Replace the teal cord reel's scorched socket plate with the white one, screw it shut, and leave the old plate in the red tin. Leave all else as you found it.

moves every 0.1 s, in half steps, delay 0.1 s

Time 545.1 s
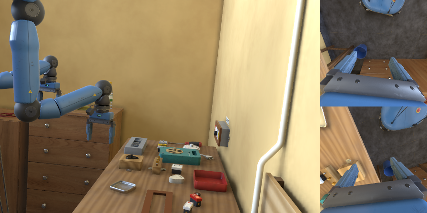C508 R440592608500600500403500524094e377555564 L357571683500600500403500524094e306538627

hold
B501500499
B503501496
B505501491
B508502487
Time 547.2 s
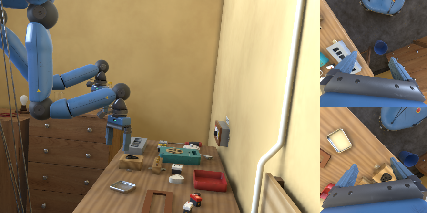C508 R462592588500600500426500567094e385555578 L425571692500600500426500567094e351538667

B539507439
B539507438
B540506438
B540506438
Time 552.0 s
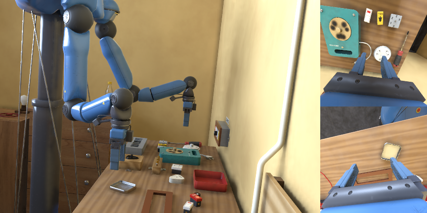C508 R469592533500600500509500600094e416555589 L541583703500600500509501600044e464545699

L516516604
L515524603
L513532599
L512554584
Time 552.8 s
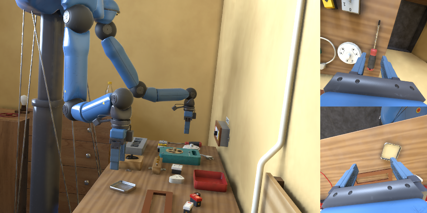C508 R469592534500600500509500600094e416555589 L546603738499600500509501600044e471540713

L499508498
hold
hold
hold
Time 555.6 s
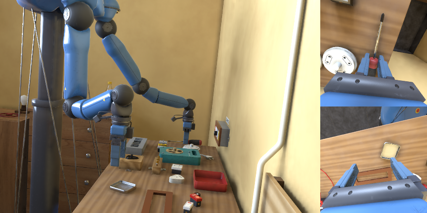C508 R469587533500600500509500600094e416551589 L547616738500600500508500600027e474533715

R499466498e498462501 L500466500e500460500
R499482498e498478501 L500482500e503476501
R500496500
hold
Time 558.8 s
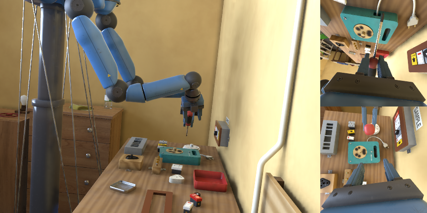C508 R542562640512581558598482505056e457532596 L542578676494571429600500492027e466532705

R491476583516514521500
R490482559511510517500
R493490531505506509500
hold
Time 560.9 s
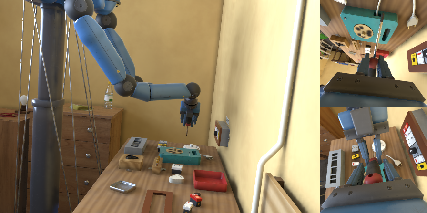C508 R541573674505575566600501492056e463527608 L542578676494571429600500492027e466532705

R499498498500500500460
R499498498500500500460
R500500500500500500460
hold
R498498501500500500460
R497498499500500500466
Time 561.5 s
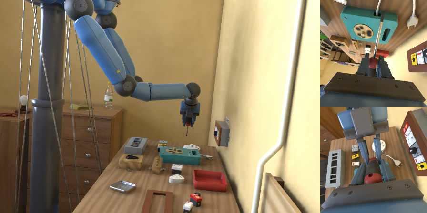C508 R541573674505575566600501492041e463527608 L542578676494571429600500492027e466532705

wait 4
L501500502500500500518
hold
hold
hold
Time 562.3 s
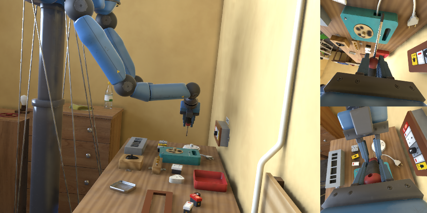C508 R541573674505575566600500491033e463527608 L541578676494570429600500491027e466532705

R500498500 L500500500
hold
hold
hold
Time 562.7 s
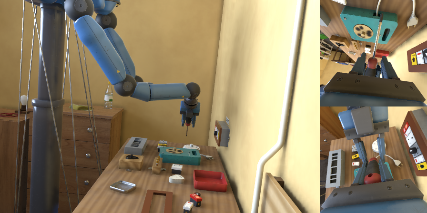C508 R541573674505575566600501492033e463527608 L542578676494570429600500492045e466532705

L499484516
L498472535
L491492543500498500500
R499498498498500501500 L483524540500494500500
R503490485483502502500 L478550527500488500500
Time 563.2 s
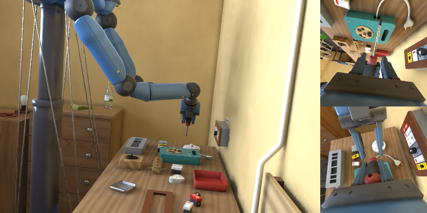C508 R541573674505575566600501492033e463527608 L541576683495571429600500492045e466532707

R508480471464506505500 L477564512502484499500
R509476470442510510500 L478570500502482499500
R509478475428514513500 L480570492500480500500
R512492480429514510500 L486566478500480500500
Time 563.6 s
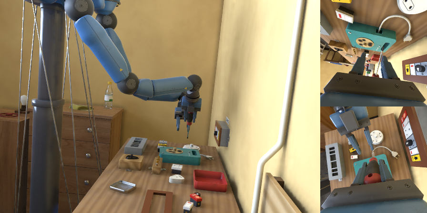C508 R543569669504590544599502487033e467523613 L536589686503571429600500504045e458536707

R512510480438512507500 L491560464500482500500
R507518478462508504500 L492548459500488500500
R502516478484502499500 L495534460500492500500
R499510485497500499500 L498516474
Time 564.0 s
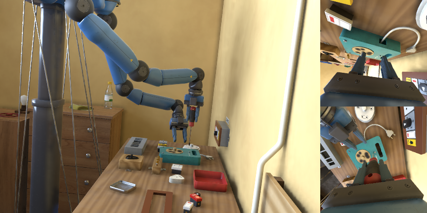C508 R545571665499600502597501477033e475511624 L534602680511571430599500516045e452539704

L499504489
hold
hold
R501498502
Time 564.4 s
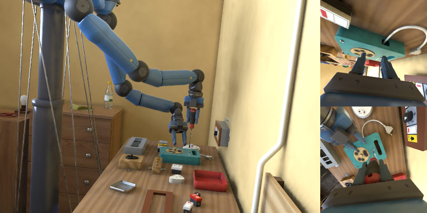C508 R545572662500600501597500477033e475511624 L534604676513571430598500518045e451539703

hold
hold
hold
hold
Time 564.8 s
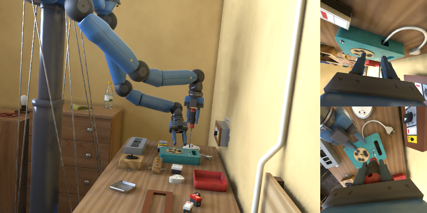C508 R545572663500600500597500477033e475511624 L534605676512571430598500518045e451539703

hold
hold
R498498501
hold
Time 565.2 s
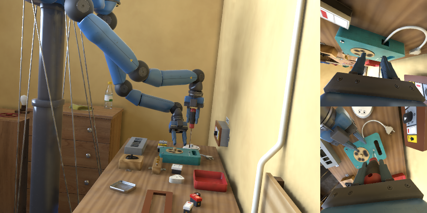C508 R545572663500600501597500477033e475511624 L534604676512571430598500518045e451539703

hold
hold
R501512502497502499500 L498508501500500500485
R502522504496504500500 L498518501
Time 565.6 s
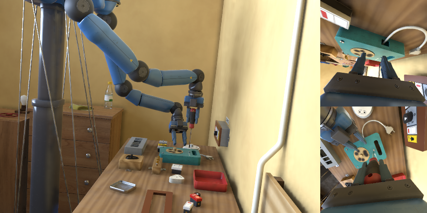C508 R545572663500600500597500477033e475511624 L534605676512571430598500518045e451539703

R500520504 L500520500
R502516504 L500514500501500497500
R500516500 L500506500
R499512498
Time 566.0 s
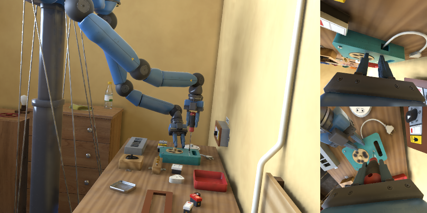C508 R545577663500600498597500476033e476509625 L534608676513570430598499518030e452538704

R500508500
hold
hold
R500504500500452500500
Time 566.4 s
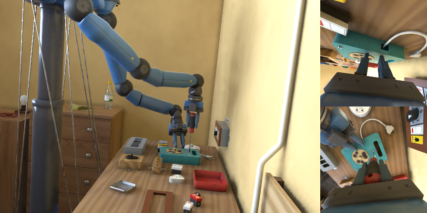C508 R545578663500600499597500476033e476509626 L534608676513571430598499518030e452538704

R499504498500404500500
R499504498500386500500
R500504500500386500500
R500504500500386500500
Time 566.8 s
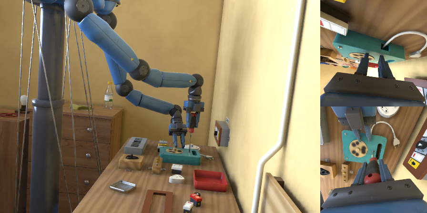C508 R545578663501600499591499543033e476510625 L534608676513570430598499518030e452539704

R500504500500384500500
R500504500500384500500
R500504500500384500500
R500504500500384500500
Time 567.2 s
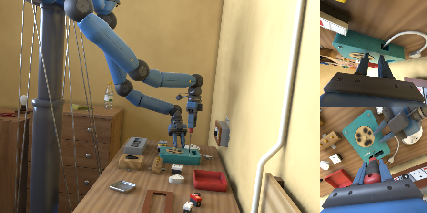C508 R545578663502600500525500597033e475511625 L534608676513570430598499518030e452539704

R500504500500384500500
R498504501500386500500
R498504501500386500500
R498504501500384500500
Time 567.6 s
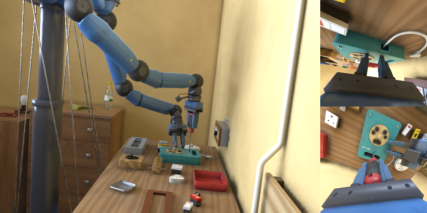C508 R545578663502600501442500582033e475511624 L534608676513570430598499518030e452539704

R500504500501384502500
R500504500501384502500
R498504501500386500500
R498504501500386500500
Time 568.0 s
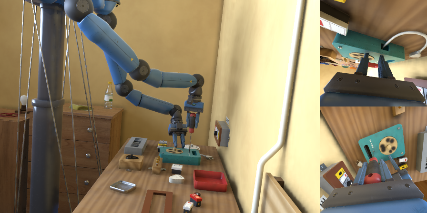C508 R545578663500600501400500507033e476510624 L534608676513571430598499518030e452539704

R498504501500384500500
R497504499501384502500
R497504499501384502500
R497504499501384502500
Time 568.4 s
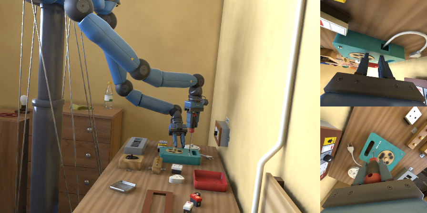C508 R545578663499600501431500428033e476509625 L534608676513570430598499518030e452539704

R498504501500386500500
R498504501500384500500
R500504500501392502500
R500504500501434502500
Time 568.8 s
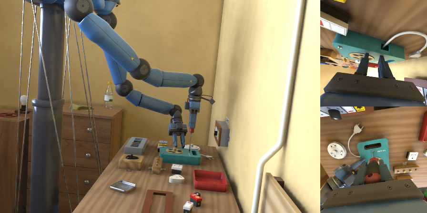C508 R545578663499600500500500400033e476509625 L534608676513570430598499518030e452539704

R499504498500476500500
hold
hold
R500500500
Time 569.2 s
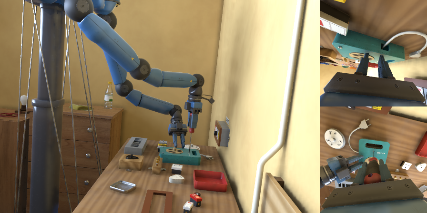C508 R545578663499600500529500404033e476509625 L534608676513570430598499518030e452539704

R500496500500508500500
R500494500500548500500
R500496500500590500500
R500498500501610502500
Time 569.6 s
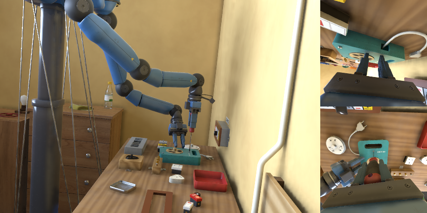C508 R545577663499600500504500400033e476509625 L534608676513570430598499518030e452539704

R500500500501612502500
R500500500500612500500
R500500500500614500500
R500498500500614500500
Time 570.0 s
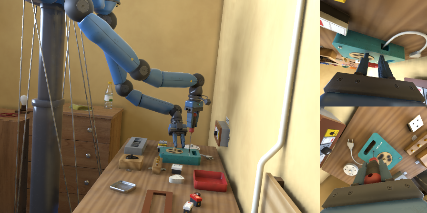C508 R545577663499600501427500432033e476510625 L534608676513570430598499518030e452539704

R500498500498612501500
R500500500498612501500
R500500500500612500500
R500500500500614500500
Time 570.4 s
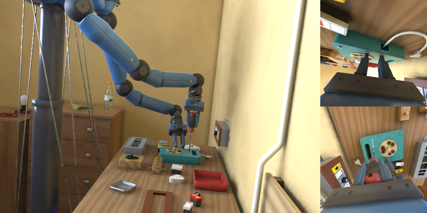C508 R545577663500600501401500512033e476510625 L534608676513570430598499518030e452539704

R500500500500614500500
R500498500500614500500
R500498500500612500500
R502500499500612500500
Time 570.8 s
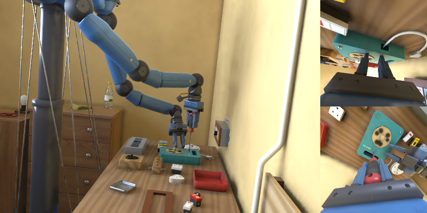C508 R545577663501600501446500584033e475511624 L534608676513570430598499518030e452539704

R502500499500612500500
R500500500500614500500
R500498500500614500500
R500498500500612500500
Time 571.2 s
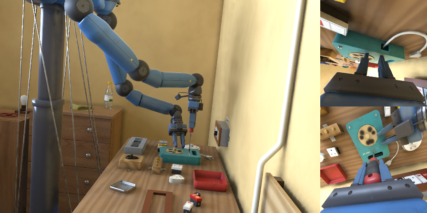C508 R545577663501600500518500598033e475511625 L534608676513570430598499518030e452539704

R500500500500612500500
R500500500500614500500
R500500500500606500500
R500504500500566500500
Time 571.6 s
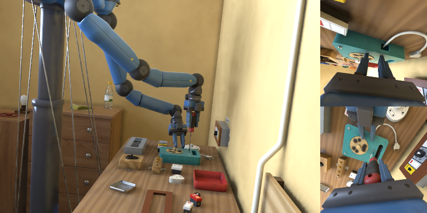C508 R545577663500600499591500541033e476510625 L534608676513570430598499518030e452539704

R500506500500514500500
R500506500500454500500
R500502500500408500500
R500502500500390500500
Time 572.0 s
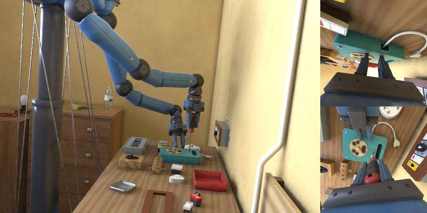C508 R545578663501600499588500547033e476509625 L534608676513570430598499518030e452538704

R500502500500388500500
R500502500500388500500
R500502500500386500500
R500502500500386500500
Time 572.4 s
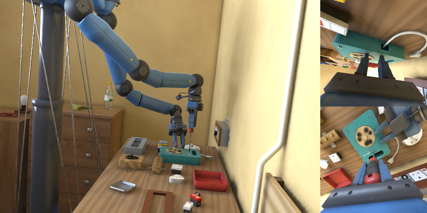C508 R545577663501600500522500598033e475510625 L534608676513570430598499518030e452539704

R500502500500386500500
R498502501500386500500
R498502501500388500500
R500502500500388500500
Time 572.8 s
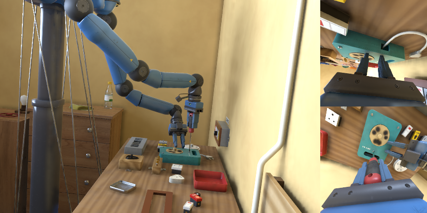C508 R545577663501600501439500580033e475511624 L534608676513570430598499518030e452539704

R500504500498386501500
R500502500498386501500
R499502498500388500500
R499502498500388500500
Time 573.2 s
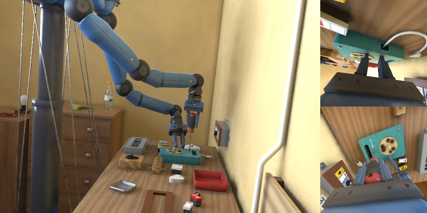C508 R545577663500600501400500505033e476510625 L534608676513570430598499518030e452539704

R500504500500388500500
R500502500498386501500
R500502500500386500500
R499502498500388500500
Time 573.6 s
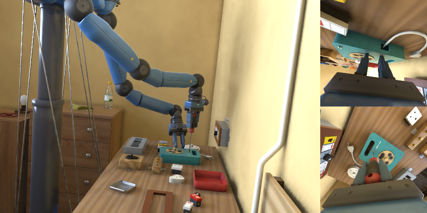C508 R545577663499600501432500427033e476509625 L534608676513570430598499518030e452539704

R499502498500386500500
R500502500500386500500
R500502500498396501500
R500504500500434500500
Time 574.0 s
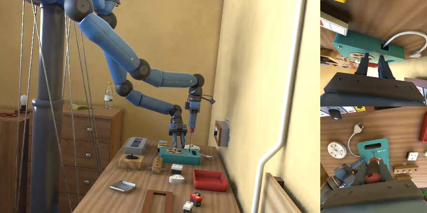C508 R545577663499600500510500401033e476509625 L534608676513570430598499518030e452539704

hold
hold
hold
R500500500
R500496500500508500500
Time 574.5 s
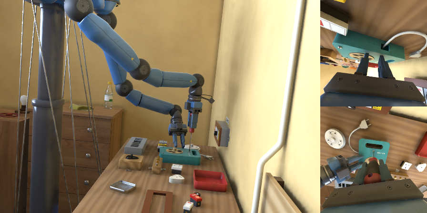C508 R545577663499600500530500404033e476509625 L534608676513570430598499518030e452539704

R500494500498548501500
R500496500499592503500
R500498500500610500500
R500498500500614500500
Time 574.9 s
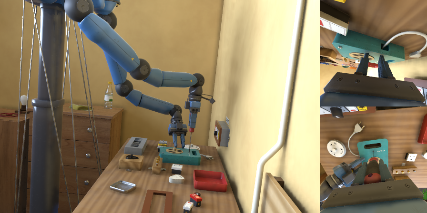C508 R545577663499600500494500400033e476509625 L534608676513570430598499518030e452539704

R500498500500612500500
R501500502500612500500
R500500500500614500500
R500500500500614500500
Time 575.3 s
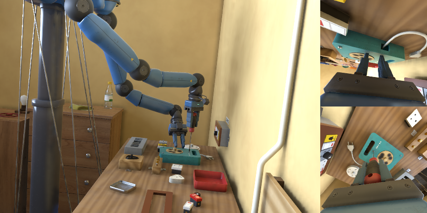C508 R545577663499600501427500432033e476510625 L534608676513570430598499518030e452539704

R500500500500612500500
R500498500500612500500
R500498500500612500500
R500500500500614500500
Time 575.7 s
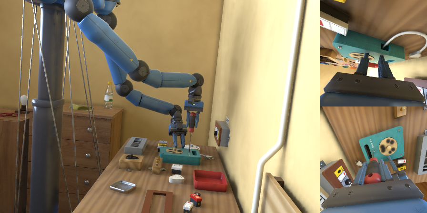C508 R545577663500600501401500512033e475511624 L534608676513570430598499518030e452539704

R500500500501614502500
R502498499501612502500
R502498499500612500500
R500500500500614500500
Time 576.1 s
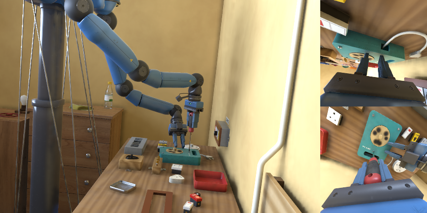C508 R545577663501600501445500584033e475511624 L534608676513570430598499518030e452539704

R498500501500614500500
R500498500500614500500
R500498500500612500500
R500500500500612500500
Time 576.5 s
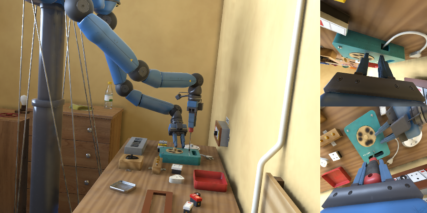C508 R545577663501600500539500592033e475511625 L534608676513570430598499518030e452539704

R500500500500614500500
R500500500500606500500
R500504500500564500500
R500506500500514500500
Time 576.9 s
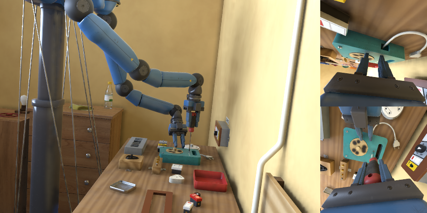C508 R545577663500600499595500532033e475510625 L534608676513570430598499518030e452539704

R500506500500456500500
R500502500500408500500
R500502500500388500500
R500502500500386500500
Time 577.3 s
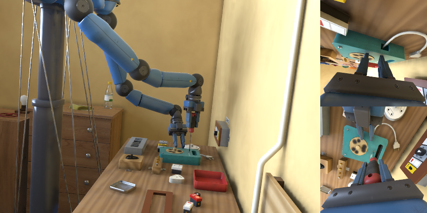C508 R545577663501600499583500555033e475510625 L534608676513570430598499518030e452538704

R500502500500388500500
R500502500498388501500
R500502500498388501500
R500502500500386500500
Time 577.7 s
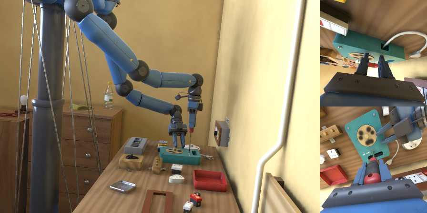C508 R545577663502600500511500599033e475511625 L534608676513570430598499518030e452539704

R500502500500386500500
R500502500500386500500
R500502500498388501500
R500502500498388501500
